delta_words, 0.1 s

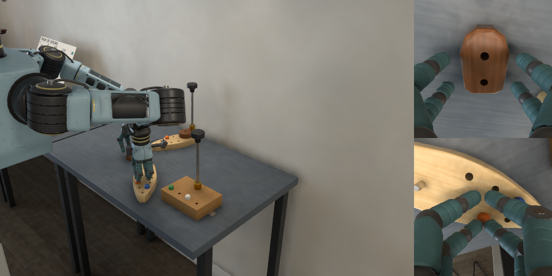R -213 714 1161, -1 100 0, 40 1 -92, 3, tips 19 -9 131, 19 9 131, -19 9 131, -19 -8 131. L -283 729 1382, 0 100 0, 83 0 -55, 67, tips 19 41 131, 19 -41 131, -19 -41 131, -19 41 131. Base. Camera 764, 1 44 90, 100 -1 0

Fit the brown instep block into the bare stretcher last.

R right 1 down 14 near 3 tipright 1 close 1t500500499i500500500m500504503r500496503 L right 1 down 14 away 1 tipaway 0 close 10t500495500i500505500m500505500r500497499 B500500500
